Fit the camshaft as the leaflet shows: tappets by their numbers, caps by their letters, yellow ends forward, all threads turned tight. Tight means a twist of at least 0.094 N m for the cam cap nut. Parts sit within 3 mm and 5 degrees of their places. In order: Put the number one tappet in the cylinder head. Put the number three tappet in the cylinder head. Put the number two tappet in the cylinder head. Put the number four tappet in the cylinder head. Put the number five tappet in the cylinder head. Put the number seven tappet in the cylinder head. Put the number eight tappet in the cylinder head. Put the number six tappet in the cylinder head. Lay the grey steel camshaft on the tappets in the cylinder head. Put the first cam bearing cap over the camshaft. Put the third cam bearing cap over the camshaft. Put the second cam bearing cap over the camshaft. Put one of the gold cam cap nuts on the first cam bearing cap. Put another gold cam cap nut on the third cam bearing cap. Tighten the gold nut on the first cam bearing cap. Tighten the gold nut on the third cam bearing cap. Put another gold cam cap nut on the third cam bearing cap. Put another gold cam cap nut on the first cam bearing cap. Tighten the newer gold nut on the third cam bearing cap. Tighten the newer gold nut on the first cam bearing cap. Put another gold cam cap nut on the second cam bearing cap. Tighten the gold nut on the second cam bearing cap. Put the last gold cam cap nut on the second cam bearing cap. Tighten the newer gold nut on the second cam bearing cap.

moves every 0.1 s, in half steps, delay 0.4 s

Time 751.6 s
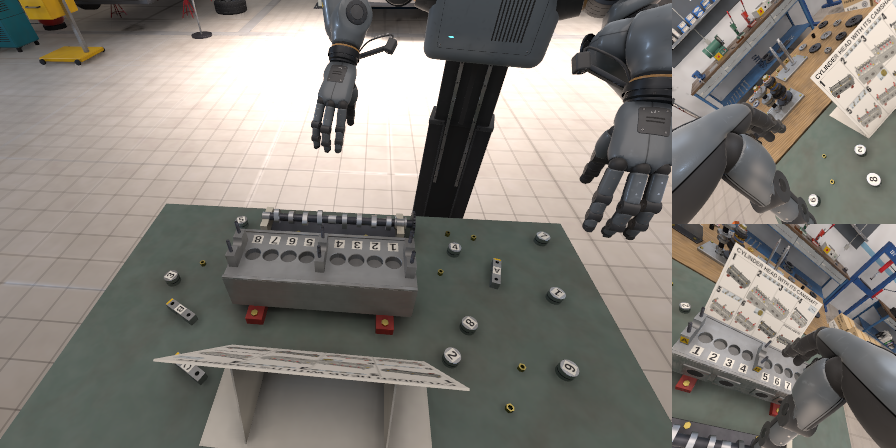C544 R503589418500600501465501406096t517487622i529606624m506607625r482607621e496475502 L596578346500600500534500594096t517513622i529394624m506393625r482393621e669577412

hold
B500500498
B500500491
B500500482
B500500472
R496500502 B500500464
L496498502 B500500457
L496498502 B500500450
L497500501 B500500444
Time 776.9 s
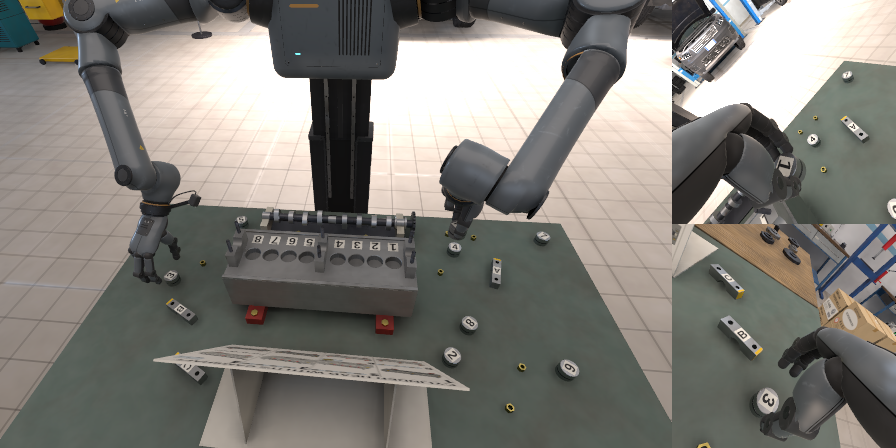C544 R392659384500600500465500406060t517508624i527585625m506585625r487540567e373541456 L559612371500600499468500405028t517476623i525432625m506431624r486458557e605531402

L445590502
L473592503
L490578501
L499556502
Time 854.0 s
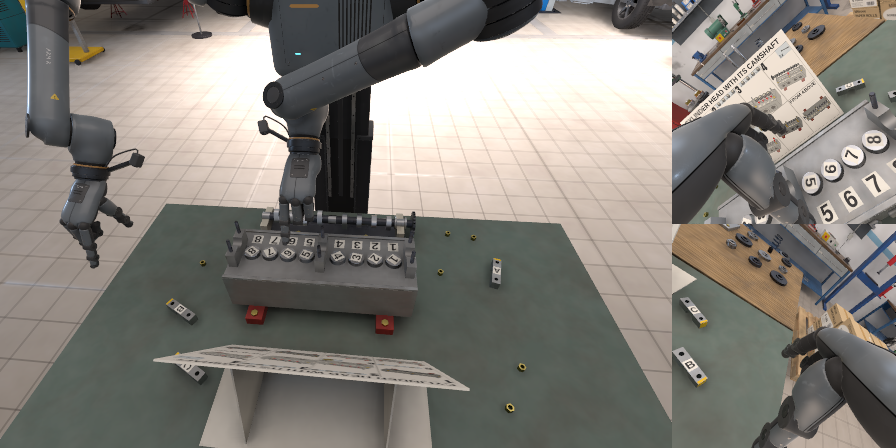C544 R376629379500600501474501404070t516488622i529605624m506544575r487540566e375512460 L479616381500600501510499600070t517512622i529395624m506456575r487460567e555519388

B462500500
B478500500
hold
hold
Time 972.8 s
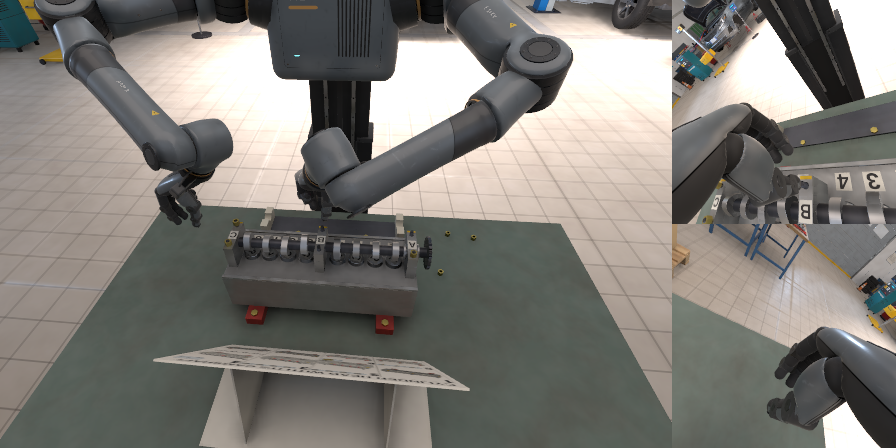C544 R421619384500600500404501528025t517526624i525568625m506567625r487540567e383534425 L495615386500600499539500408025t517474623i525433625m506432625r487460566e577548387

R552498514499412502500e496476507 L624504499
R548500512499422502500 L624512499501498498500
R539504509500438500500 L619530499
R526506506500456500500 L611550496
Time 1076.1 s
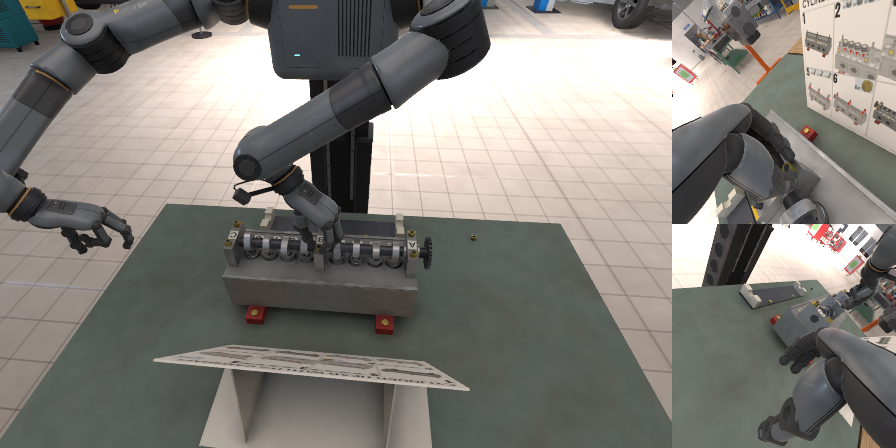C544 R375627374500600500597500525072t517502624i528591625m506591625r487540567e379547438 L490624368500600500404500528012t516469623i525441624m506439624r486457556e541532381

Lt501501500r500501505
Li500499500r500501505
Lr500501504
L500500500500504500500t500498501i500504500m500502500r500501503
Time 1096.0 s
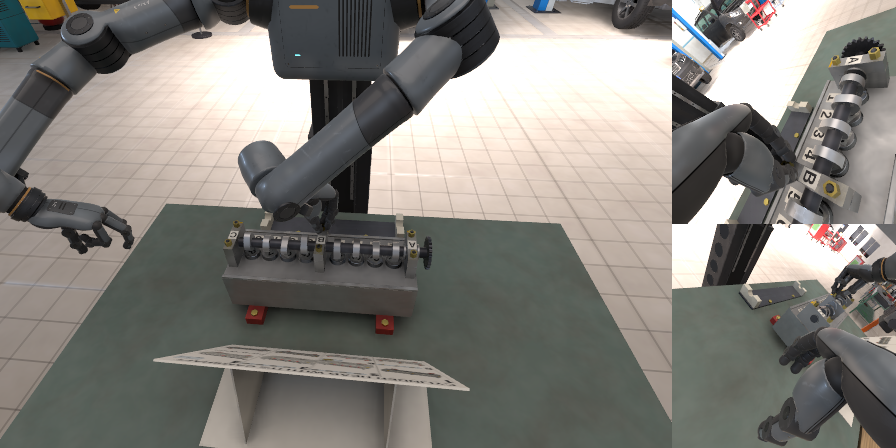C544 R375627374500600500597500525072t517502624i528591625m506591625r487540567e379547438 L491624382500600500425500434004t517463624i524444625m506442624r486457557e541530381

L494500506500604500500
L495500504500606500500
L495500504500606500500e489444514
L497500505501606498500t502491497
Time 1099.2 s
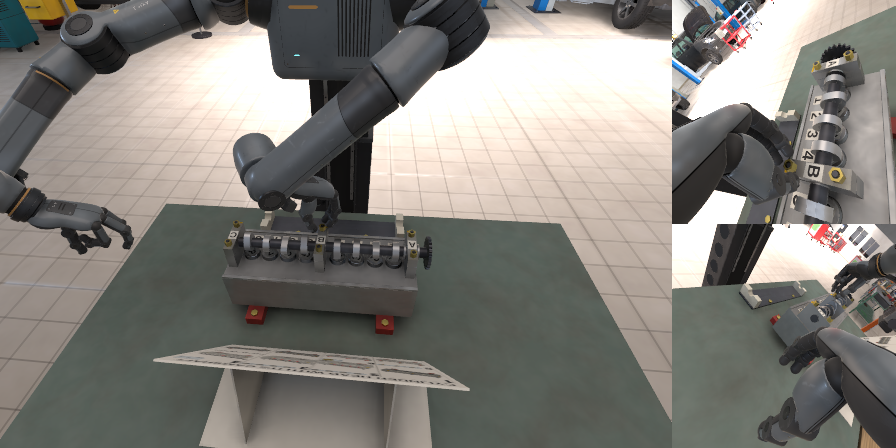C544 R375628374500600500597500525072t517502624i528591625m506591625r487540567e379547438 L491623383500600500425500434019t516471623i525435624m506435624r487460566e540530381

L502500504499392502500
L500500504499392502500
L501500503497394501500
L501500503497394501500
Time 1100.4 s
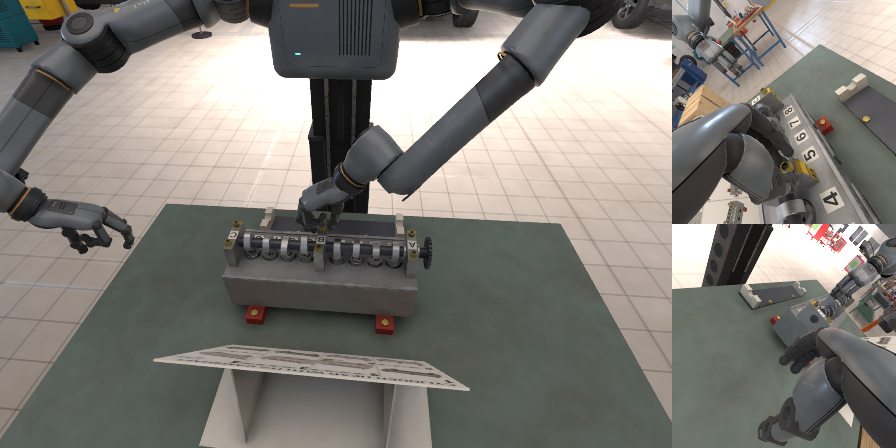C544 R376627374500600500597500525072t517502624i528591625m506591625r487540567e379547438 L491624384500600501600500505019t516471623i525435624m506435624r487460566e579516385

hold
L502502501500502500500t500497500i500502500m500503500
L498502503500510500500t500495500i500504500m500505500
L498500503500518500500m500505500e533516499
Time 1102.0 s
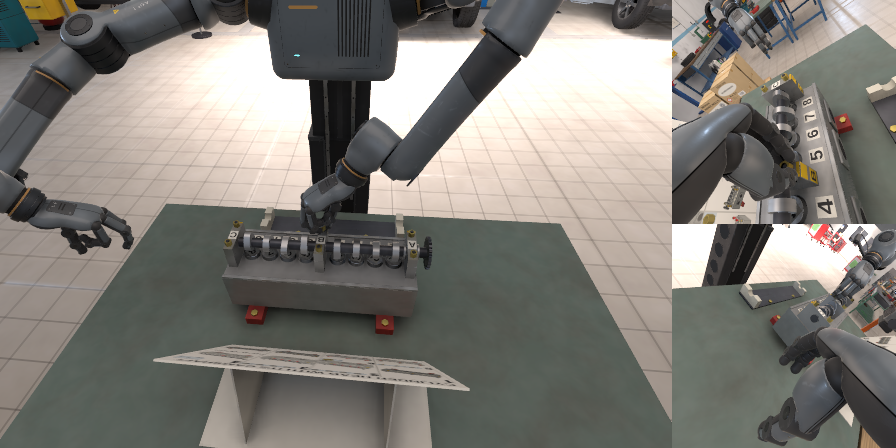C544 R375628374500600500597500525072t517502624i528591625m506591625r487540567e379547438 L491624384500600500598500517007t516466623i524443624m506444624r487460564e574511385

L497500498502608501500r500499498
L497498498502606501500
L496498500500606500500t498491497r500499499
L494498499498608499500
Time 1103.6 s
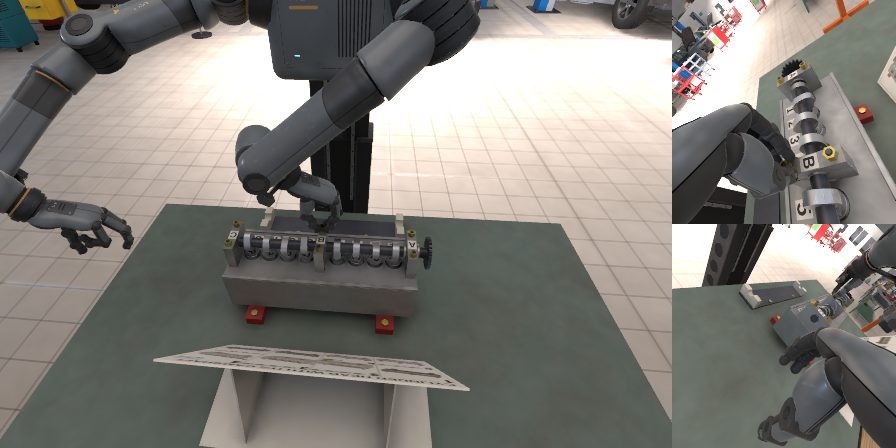C544 R375628374500600500597500525072t517502624i528591625m506591625r487540567e378547438 L491625382500600500400500490004t518463623i524443623m506442624r487458557e534526382

L501500505500606500500
L502498504500606500500
L503500502500606500500
L503500502500598500500i500501500
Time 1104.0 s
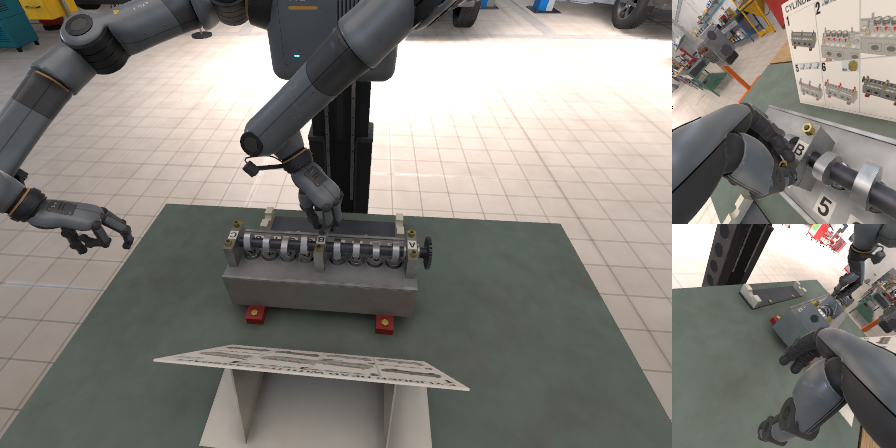C544 R375628374501600500597499525072t517502624i528591625m506591625r487540567e378547438 L490625383500600500425500566005t517464623i524444623m506442624r486457556e530515385

L503498502500560500500
L503500502500522500500
L503500499
hold
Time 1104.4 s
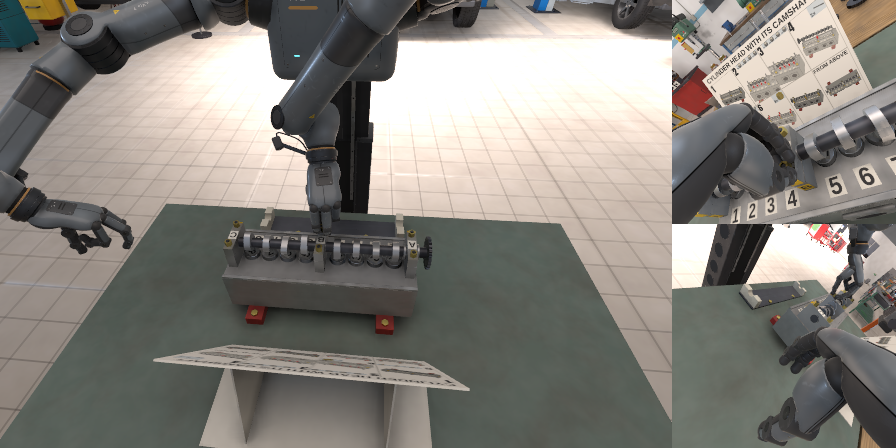C544 R375628374501600500597499525072t517502624i528591625m506591625r487540567e378547438 L490625383500600500496500600005t516464623i524444623m506442624r486457556e532503387

Lt499493498m500506498
L503500499502496501500t500498499i500501500m500502499
Lt500501500i500499500m500499500
L503498499500494500500t500501500i500498500m500499500
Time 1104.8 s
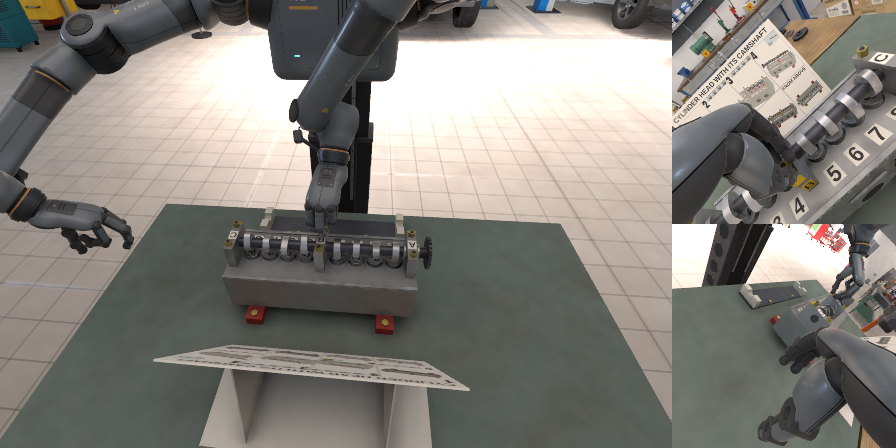C544 R375628374501600500597500525072t517502624i528591625m506591625r487540567e378547438 L490625384500600499524501597005t516464623i524444624m506442624r486457556e534500388

L502496501500482500500t499502500i500497500m500498500
L498496499500448500500t499502500i500497500m500497500
L498496499500412500500t500503500i500497500m500497500
L498498499500396500500t500502500m500497500r500500501
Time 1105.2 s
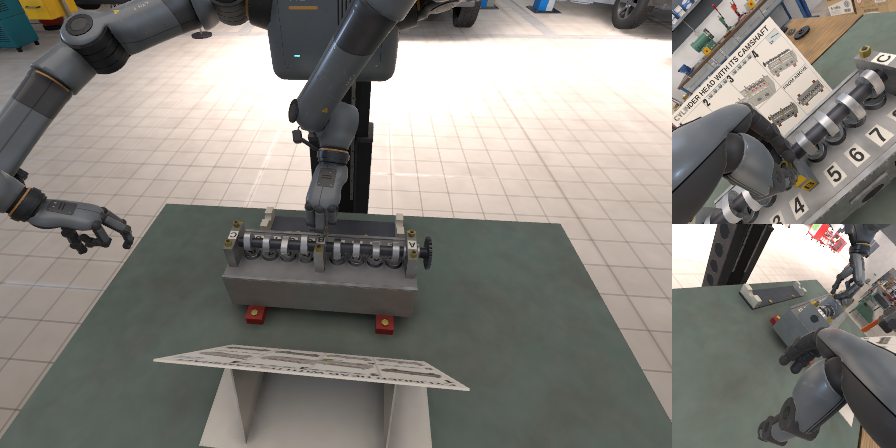C544 R375628374500600500597500525072t517502624i528591625m506591625r487540567e378547438 L490625384500600500523500597006t517465623i524443624m506441624r486457556e534500388

L498498499500392500500t500502500i500498501m500498500r500501505e482550492
L498498499500392500500i500497501m500498500
L500500500500394500500t500501500r500501505
L503500499500394500500r500501505
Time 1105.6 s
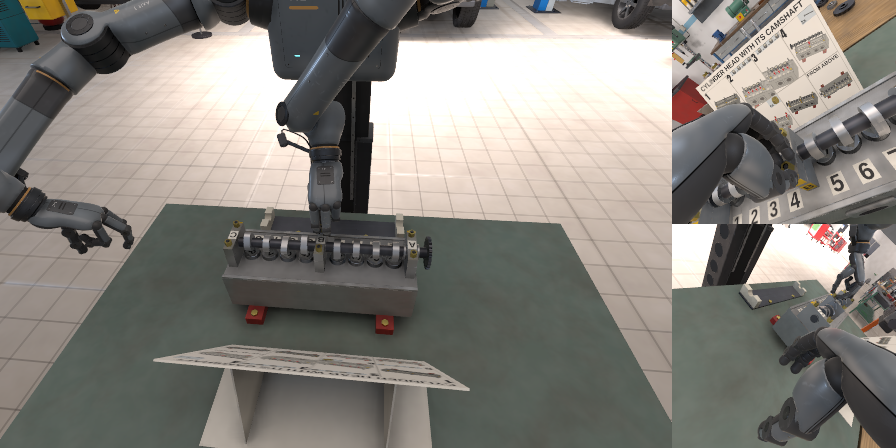C544 R375627374500600500597500525072t517502624i528591625m506591625r487540567e378547438 L491624383500600500484500599012t516468623i525440624m506438625r486457556e532504387

L503500499500394500500t500501500i500499500r500501505
L503500499500394500500r500501504
L503502499500394500500
L503502499500394500500
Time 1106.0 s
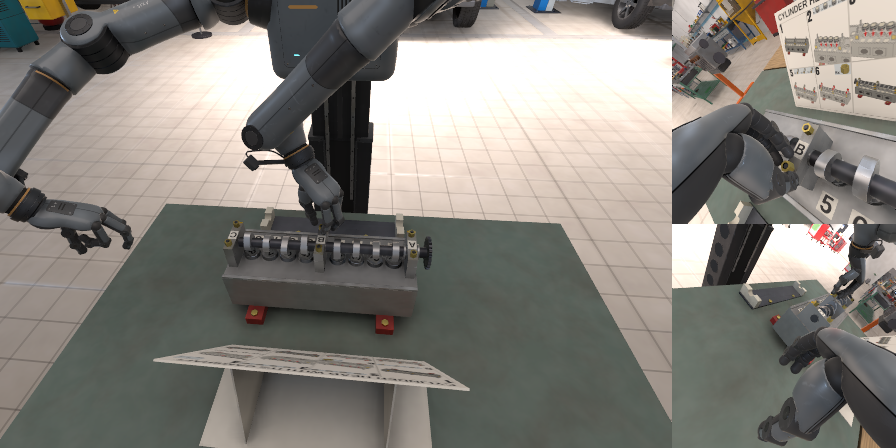C544 R375628374500600500597500525072t517502624i528591625m506591625r487540567e379547438 L490623383500600500417500555017t516470623i525437625m506436625r487458561e530515384

L503500499499392502500
L503500499499392502500
L504500500500394500500
L502500501499394502500e576514496
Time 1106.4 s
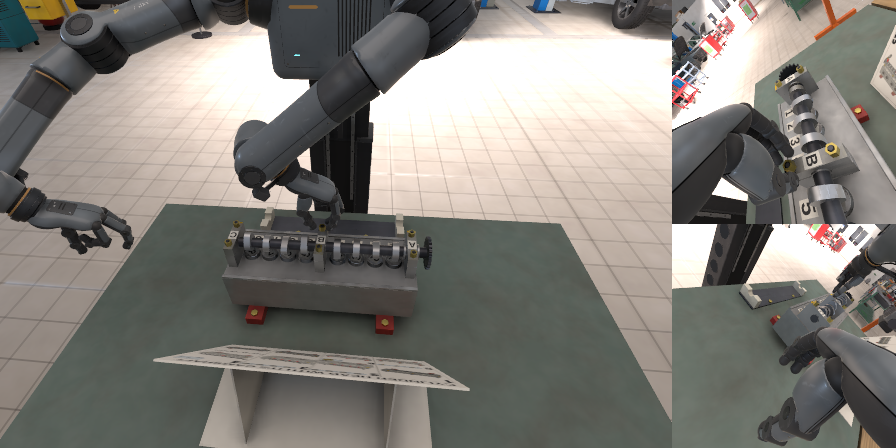C544 R375628374500600500597500525072t517502624i528591625m506591625r487540567e378547438 L491624383500600500406500467018t516470623i525436625m506435625r487459566e537529382

L502500501499394502500
L502500504499394502500
L502500504499392502500
L502500504499392502500
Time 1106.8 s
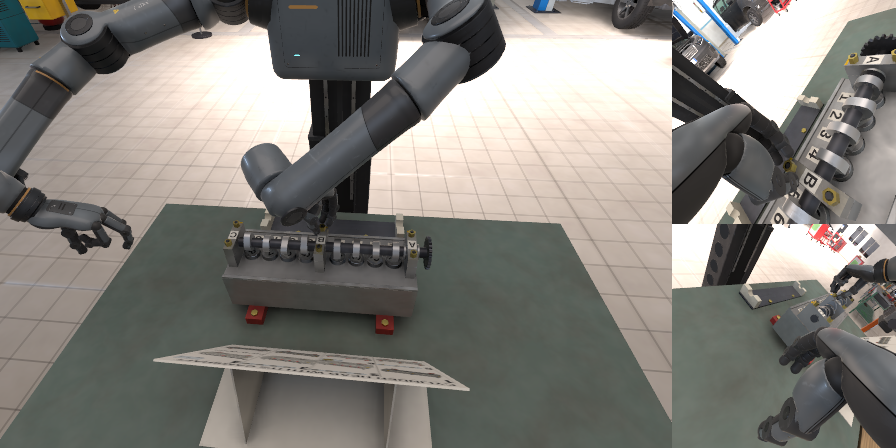C544 R375628374500600500597500525072t517502624i528591625m506591625r487540567e379547438 L491623383501600500451500413018t516470623i525436625m506435625r487459566e547534380

L502500504499394502500
L500500504499394502500
L498500503497392501500e559462521
L498502503497394501500
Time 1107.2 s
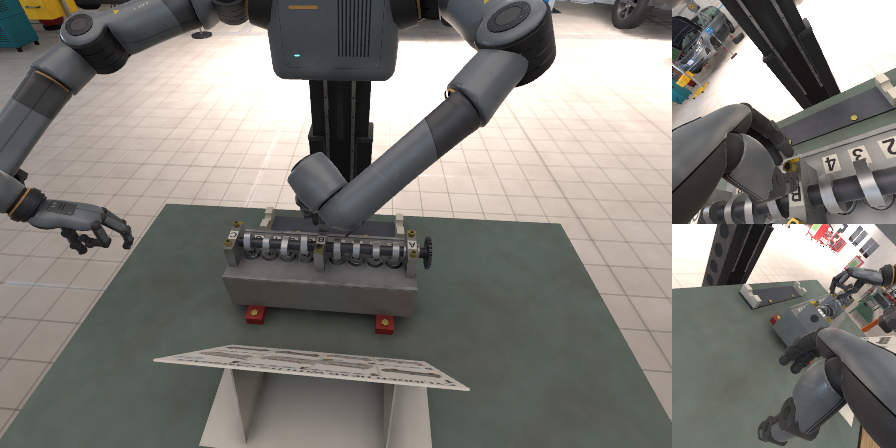C544 R375628374501600500597499525072t517502624i528591625m506591625r487540567e379547438 L491624383501600500531500405018t516470623i525436625m506435625r487459566e567535382

L497502505499398502500
L493500508499404502500
L495498504499408502500e350362483
L503498495498430499500
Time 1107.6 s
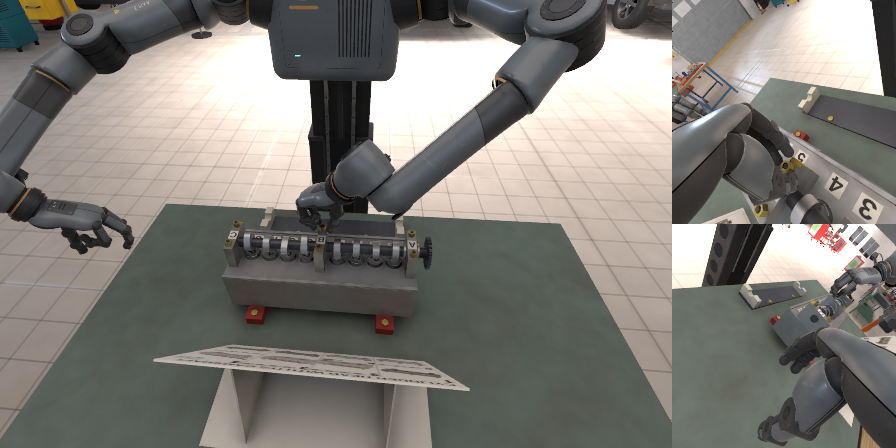C544 R375628374500600500597500525072t517502624i528591625m506591625r487540567e378548438 L492624383501600500591499458018t516470623i525436625m506435625r487459566e584530387

L509502493497466498500e441466502
Le477490500
hold
hold
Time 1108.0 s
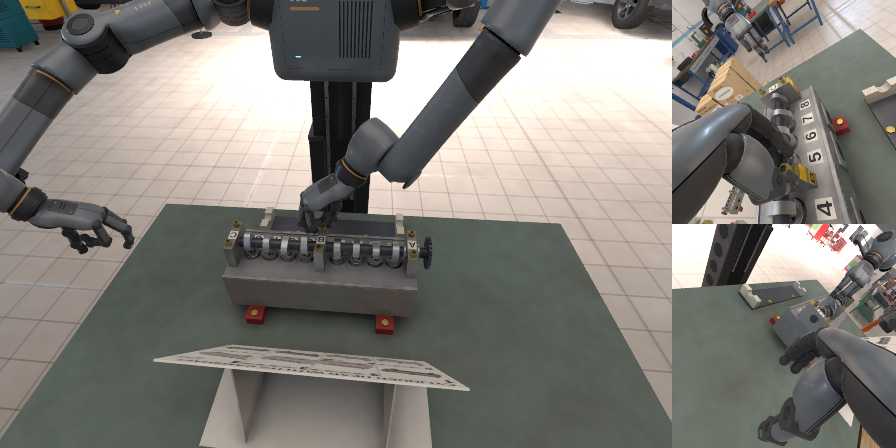C544 R375627374500600500597500525072t517502624i528591625m506591625r487540567e378547438 L491624384500600501593500537018t516471623i525436625m506435625r487459566e562502385

hold
hold
L493500503
hold
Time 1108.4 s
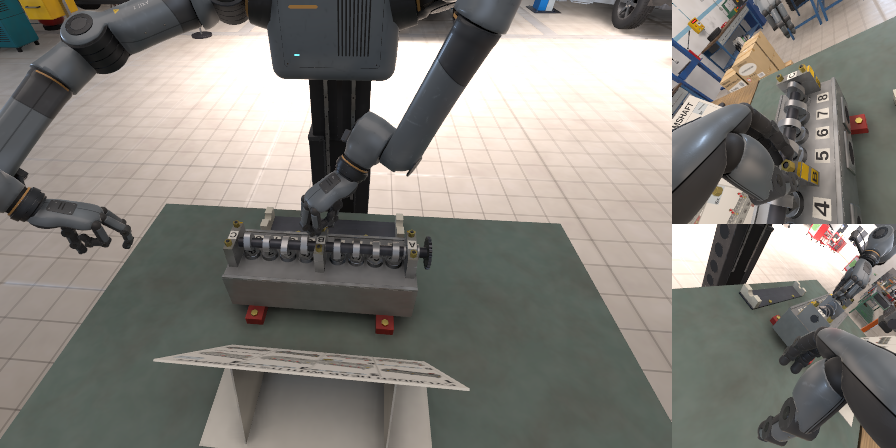C544 R375627374500600500597500525072t517502624i528591625m506591625r487540567e379547438 L492624383500600500589500545018t516471623i525436625m506435625r487459566e559501385

hold
L502498501
hold
L499500502500498500500t500499500i500502500m500502500
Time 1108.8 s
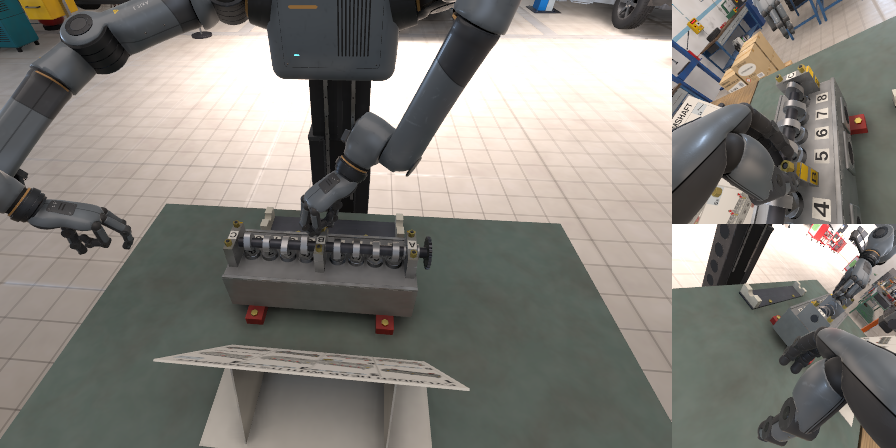C544 R375628374501600500597500525072t517502624i528591625m506591625r487540567e379547438 L491624384500600500590500545018t516471623i525436625m506435625r487459566e558501385

L497500501500478500500t500496501i500505500m500505500e491500499
L498500499500458500500m500505500e485502498
L503500499498470499500t500496500i500505500m500505500
Lt501498500m500502500
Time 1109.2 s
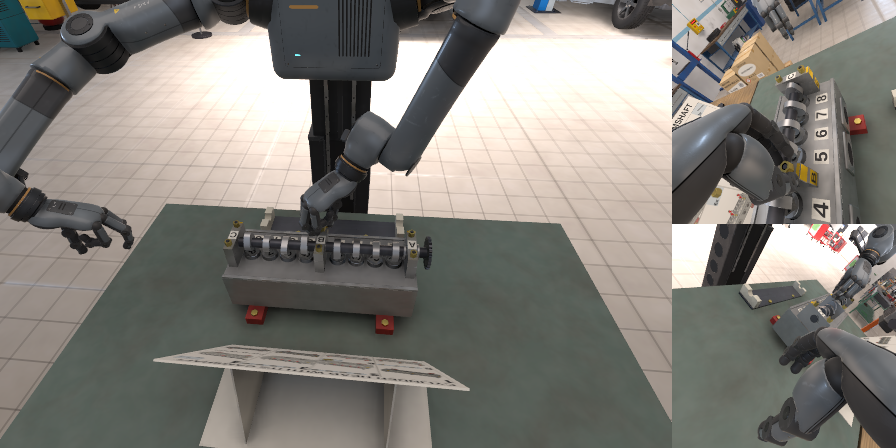C544 R375628374500600500597500525072t517502624i528591625m506591625r487540567e379547438 L491624384500600500589500545018t516470623i525436625m506435625r487459566e558501385

L502500501500502500500t501495498i500502499m500502499
L500500500500506500500t501491497i500503498m500504498r500500497
L500500500500514500500t500495498i500501499m500502498
L500500500500524500500t500495499i500501500m500503499r500500497
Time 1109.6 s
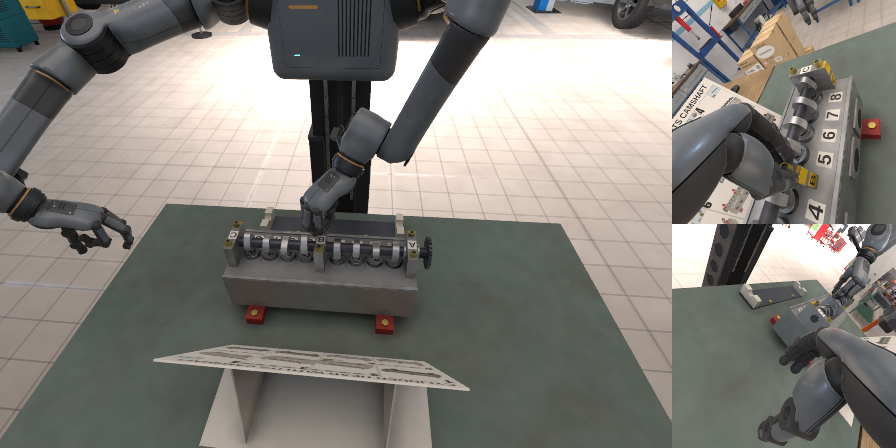C544 R375627374500600500597500525072t517502624i528591625m506591625r487540567e379547438 L491624384500600500579500561010t516467624i525441625m506440625r487459566e556501385

L496498502502554501500t500494499i500501500m500503499r500500497
L494498506503588502500t500492498i500502500r500500497
L499500502502604501500t501490497i500502499r500500497
L508502491498604499500t501488496i500503499m500503498r500500497
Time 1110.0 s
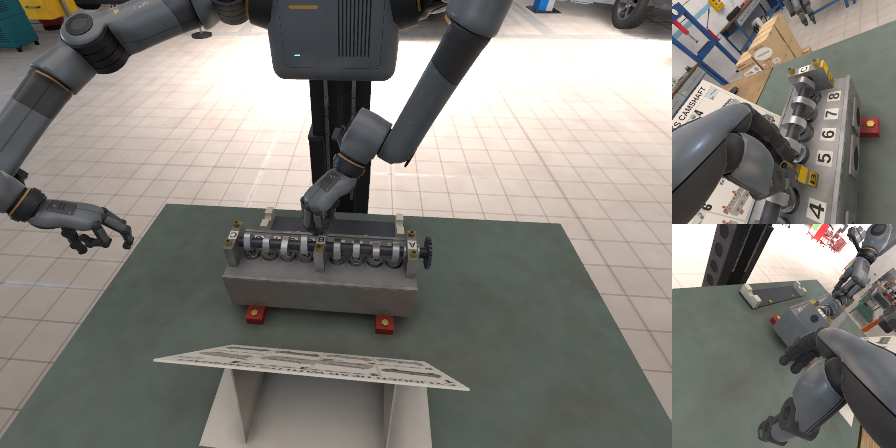C544 R375628374500600500597500525072t517502624i528591625m506591625r487540567e379547438 L491624384500600500582500557006t517465623i524443624m506442624r487459564e557501384

L508502486498602499500t501490497e539606509
L500500488502606501500t498493498m500504499r500499498e485570494
Re499494497 L494498490502608501500r500499498e447542480
L493498489502608501500e422524475
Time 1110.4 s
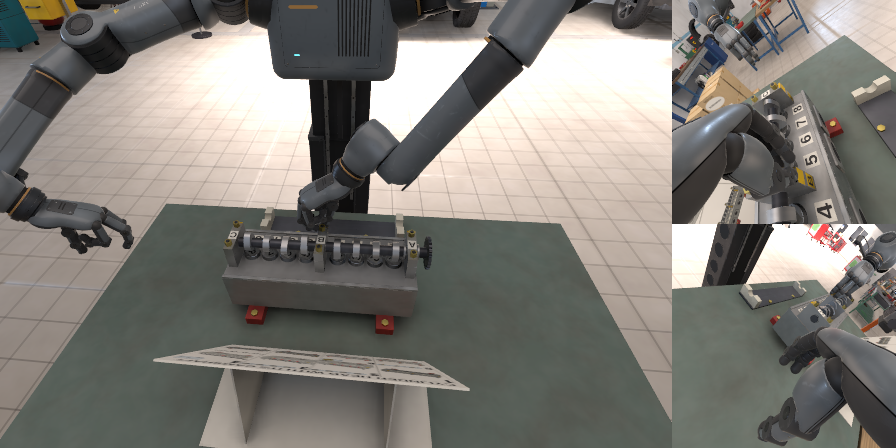C544 R375627374500600500597500525072t517502624i528591625m506591625r487540567e379547438 L490624385500600501600500503004t517464623i524445623m506444624r487459561e578517385

L492500490501608503500t497494498i500502500r500499499e410512475
L491498492501608503500m500504498
L487498495500608500500t496494498i500503499r500499499
R493500500500500500500 L484498495499608497500m500505498
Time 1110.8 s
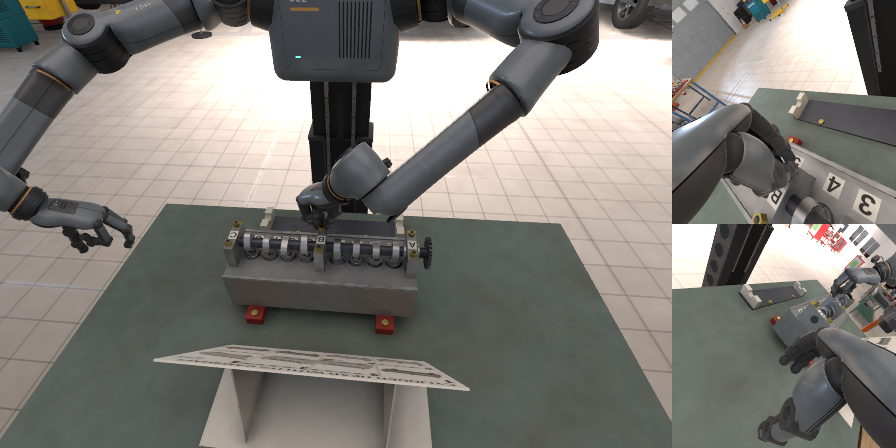C544 R375627374500600500597500525072t517502624i528591625m506591625r487540567e378546438 L492624384501600500565499424000t522459622i524445623m506443624r487458558e574534383

L482498499500608500500
L483498501500608500500
L484498504500608500500
L484498507500608500500e425468509
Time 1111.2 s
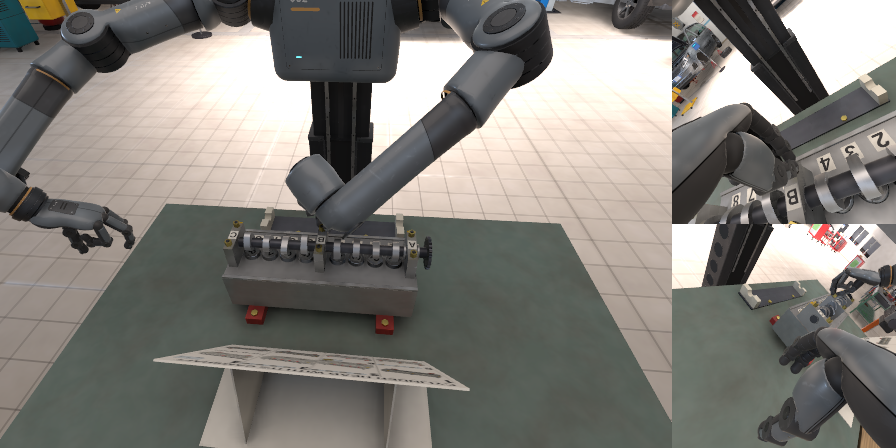C544 R376627374500600500597500525072t517502624i528591625m506591625r487540567e378547438 L493625383500600500499500400000t522458622i524445624m506443624r486458557e560535381

R497502501 L486498508500608500500
L487498511501608498500
L488498512501610498500
L490498513502610501500
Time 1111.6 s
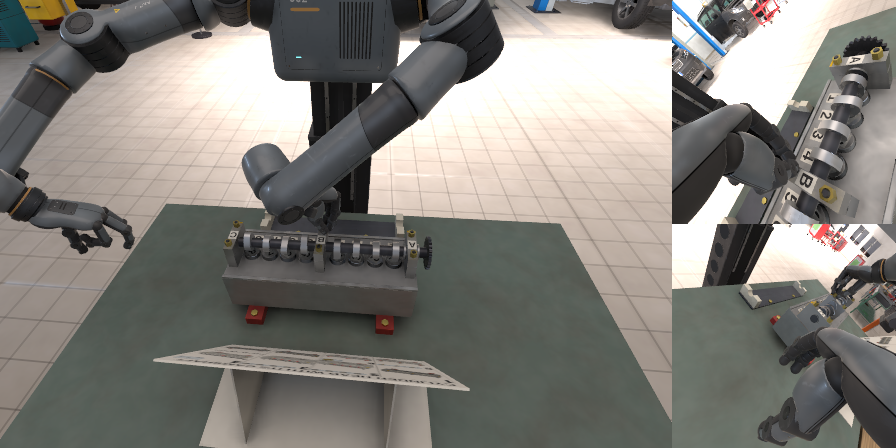C544 R376627374500600500597500525072t517502624i528591625m506591625r487540567e378547438 L492625382500600500427500432000t523458622i524445624m506442625r486457556e542532381

L492498514502608501500
L495500513501608498500
L496500514501608498500
R502498501 L499498513501608498500
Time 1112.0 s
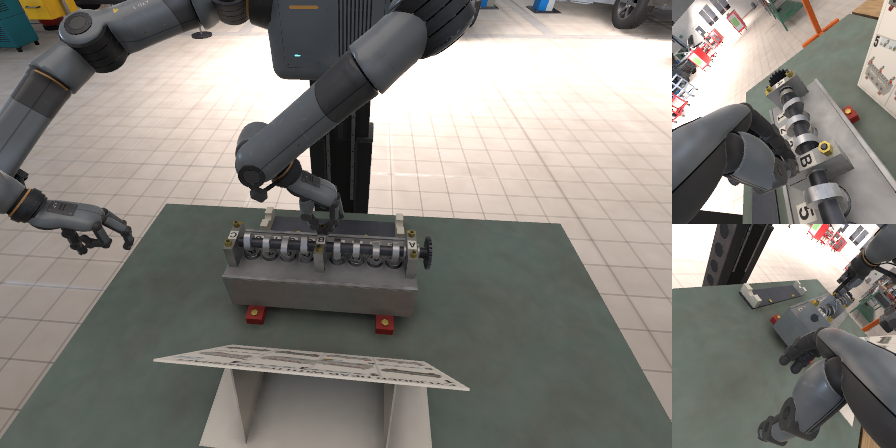C544 R375628374500600500597500525072t517502624i528591625m506591625r487540567e378547438 L491625382500600500400500507000t522457622i524445624m506441625r486457556e532523383

L502500513503608499500
L504500509502604501500e511444513
L506498510502572501500
L507498509501530498500t497496498
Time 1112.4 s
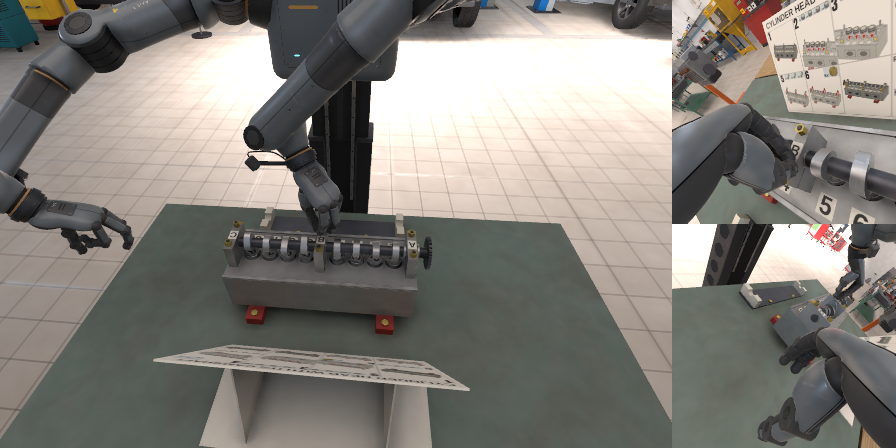C544 R375628374500600500597500525072t517502624i528591625m506591625r487540567e378547438 L490625382500600499437501577000t522457622i524445624m506441625r486457556e530513385

L506500506
hold
hold
R501498503 L506498506500498500500t497498499i500501500m500504498r500500502
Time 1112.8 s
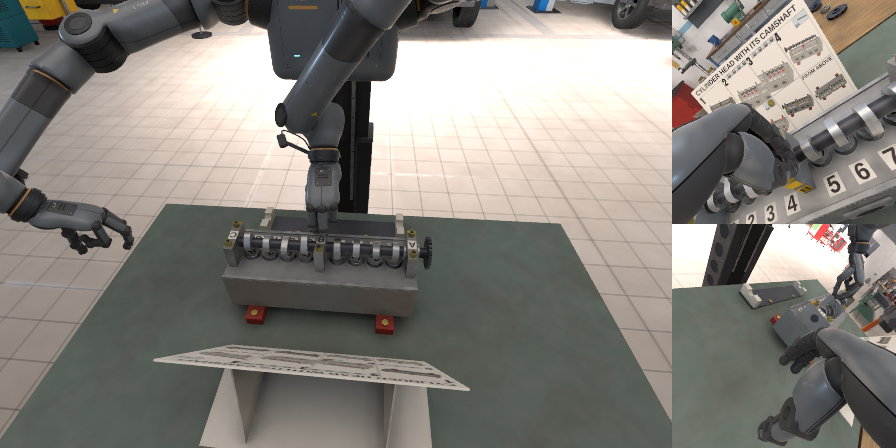C544 R375628374500600500597500525072t517502624i528591625m506591625r487540567e378547438 L489625383500600500502500600000t521458622i524445624m506441625r486457556e531502387

Lt496505501i500495501m500499499r500501505
L506498506500494500500t496511501i501491501m500495499r500502509
L504498505502488501500t496512502m500495500
L503498502502458501500t496511501m500496500r500501505
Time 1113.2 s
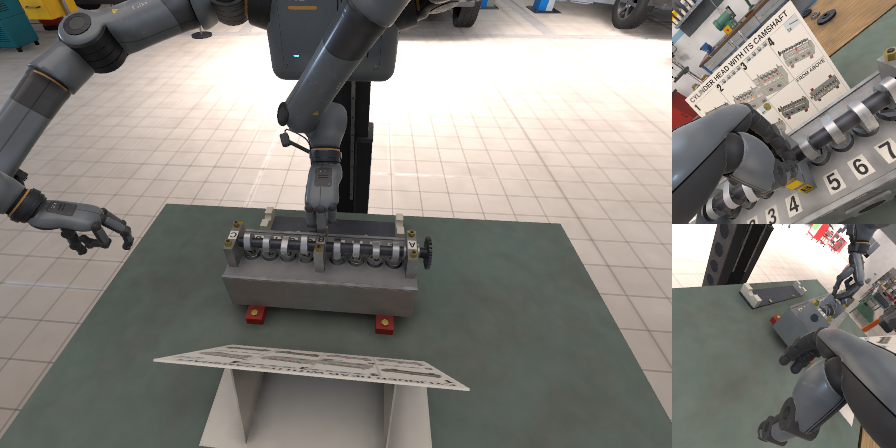C544 R375628374500600500597500525072t517502624i528591625m506591625r487540567e378547438 L489625383500600500505500600000t521458622i524445623m506441625r486457556e531502388

L498496499500420500500t498505500i500498500
R500500500 L497498498500402500500t499501500
L497498498500398500500t500499500r500500501
L500500500501398498500m500501500
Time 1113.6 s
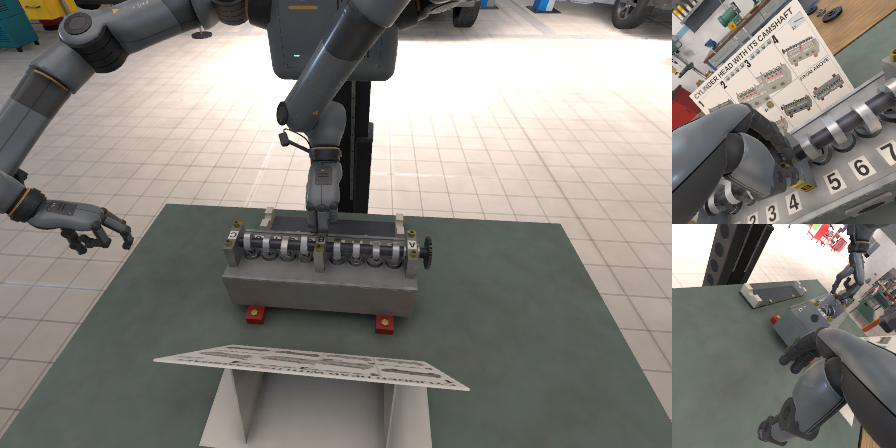C544 R375628374500600500597500525072t517502624i528591625m506591625r487540567e378547438 L490624384500600500500500600013t518467623i525438624m506437624r487459564e531502388

L502500501500398500500
L503500499500400500500m500501500
L503500499500400500500
L503500499500398500500
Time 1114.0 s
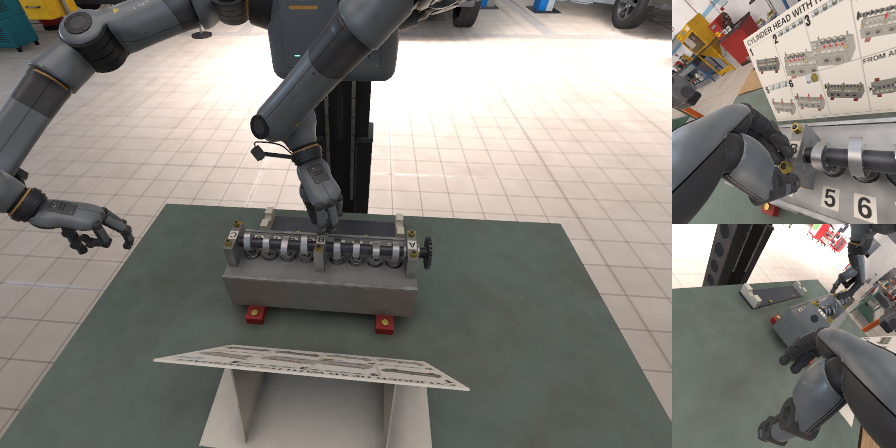C544 R375628374500600500597500525072t517502624i528591625m506591625r487540567e378547438 L489623383500600500429500571020t516472624i525436624m506435625r487460567e530514385

L501500498499398502500
L503502499499400502500
L504502500500400500500e545530492
L503500502500398500500
